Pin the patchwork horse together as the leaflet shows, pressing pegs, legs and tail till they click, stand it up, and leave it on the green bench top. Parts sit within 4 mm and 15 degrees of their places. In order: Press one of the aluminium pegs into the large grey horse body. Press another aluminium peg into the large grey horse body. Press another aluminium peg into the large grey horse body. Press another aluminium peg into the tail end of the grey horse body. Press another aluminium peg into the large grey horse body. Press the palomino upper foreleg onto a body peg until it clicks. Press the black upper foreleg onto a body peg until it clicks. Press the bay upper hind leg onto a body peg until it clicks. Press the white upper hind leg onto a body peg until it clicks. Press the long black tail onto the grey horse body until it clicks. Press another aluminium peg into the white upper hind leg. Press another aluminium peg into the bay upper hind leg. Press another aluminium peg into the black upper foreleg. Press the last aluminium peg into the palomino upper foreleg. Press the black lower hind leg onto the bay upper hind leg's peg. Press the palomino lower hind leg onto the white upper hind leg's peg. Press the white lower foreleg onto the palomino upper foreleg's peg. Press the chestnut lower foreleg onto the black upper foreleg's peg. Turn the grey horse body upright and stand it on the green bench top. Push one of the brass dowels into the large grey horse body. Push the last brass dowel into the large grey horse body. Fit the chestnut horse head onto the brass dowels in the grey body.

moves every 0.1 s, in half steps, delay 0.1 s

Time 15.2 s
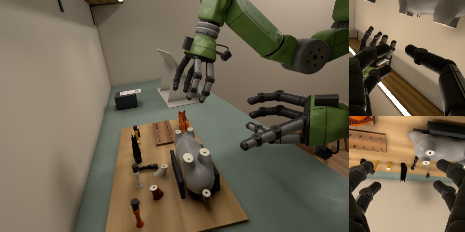C522 R506541388461591486537502407090t518444647i518550647m482550647r482450647e592528406 L535546348416508553449521417021t518504645i518467647m482467646r482601631e663559317

R491514507502480498500t500509500i500488488m500488488r500512488 L474506576478530502500
R489514509502482498500t500509497i500488486m500488486r500512486 L472506576476530502500
R489514509502482498500t500509494i500489490m500489490r500511490 L472512574478528502500
R489514507502480498500t500508491i500490495m500490495r500510495 L473530564484520501500
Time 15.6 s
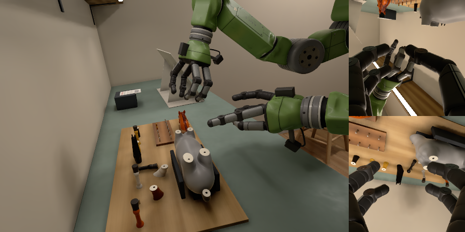C522 R503544390465592482550502413063t518455646i518534636m482534636r482466636e590528407 L530548365429517568432507427021t518504645i518467647m482467646r482601631e648559317

R489514507502480498500t500510487i500490498m500490498r500510498 L474550554490514501500
R489514507502480498500t500511489i500488499m500488499r500512499 L477558538
R491514507502482500500t500509493i500494500m500494500r500506500 L482554525498502500500
R491514507502482500500t500507498i500495500m500495500r500505500 L487544515
